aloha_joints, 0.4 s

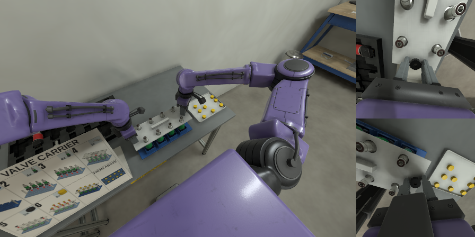R joints 112 69 57 117 -61 -91 39, 444 -295 126, 0 0 -100, 56 -83 0, 34. L joints 137 -10 34 100 -12 -48 156, 440 1 126, 0 0 -100, -100 -5 0, 34. Torso joints 824. Base. Head -33 56. Camera 110 -39 668, 47 -30 -83, -54 -84 0
[2.391, -0.175, 0.592, 1.751, -0.212, -0.832, 2.726, 0.36, 1.962, 1.199, 1.002, 2.040, -1.069, -1.580, 0.676, 0.36, 0.824, 0.000, 0.000, 0.000, -0.575, 0.977]

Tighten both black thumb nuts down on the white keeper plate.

[2.408, -0.200, 0.574, 1.752, -0.165, -0.817, 2.839, 0.36, 1.962, 1.201, 1.002, 2.041, -1.070, -1.580, 0.678, 0.36, 0.825, 0.000, 0.000, 0.000, -0.574, 0.977]
